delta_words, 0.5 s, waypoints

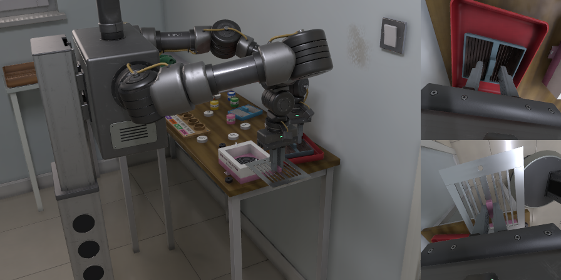R 161 708 1281, 0 100 0, -91 0 -42, 11. L 254 766 1567, 0 100 0, -97 0 -23, 32. Base. Camera 1592, -2 43 90, 100 5 0

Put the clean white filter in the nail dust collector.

R right 0 close 3 L left 68 up 13 away 173 ccw 10 B500500500
